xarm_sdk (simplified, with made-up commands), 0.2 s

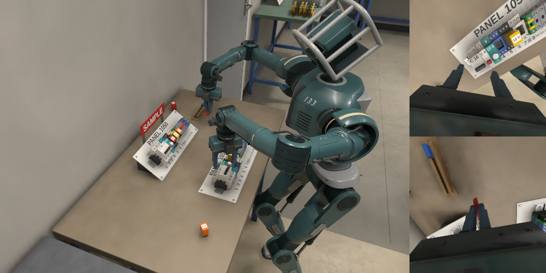R 419 -311 92, 0 -2 -100, -87 49 -1, 8. L 419 97 123, 0 0 -100, -98 -20 0, 62. Base. Camera 613 957 915, -11 -79 -61, -99 13 1
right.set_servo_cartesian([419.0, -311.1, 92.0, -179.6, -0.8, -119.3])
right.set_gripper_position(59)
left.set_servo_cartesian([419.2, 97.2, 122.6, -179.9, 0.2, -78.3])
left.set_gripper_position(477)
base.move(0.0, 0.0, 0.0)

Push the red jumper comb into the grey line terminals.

right.set_servo_cartesian([397.2, -250.8, 97.5, -179.9, -0.6, -119.3])
right.set_gripper_position(0)
left.set_servo_cartesian([447.4, 152.1, 122.9, -179.9, 0.2, -54.3])
base.move(0.0, -0.1, 0.0)
